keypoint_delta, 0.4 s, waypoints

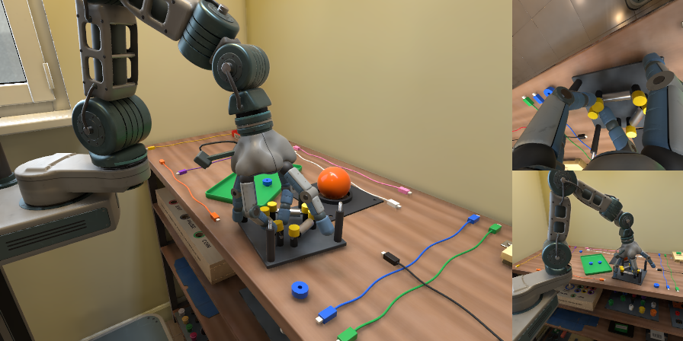R 26 288 461, 19 97 -16, 64 0 77, 14, tips 0 -16 157, 98 0 155, 0 17 157, -97 0 155. Base. Camera 345, -1 38 92, 100 3 0

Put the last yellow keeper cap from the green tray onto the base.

R502500499508501509490501488t500506497i500500500m500489495r500500500
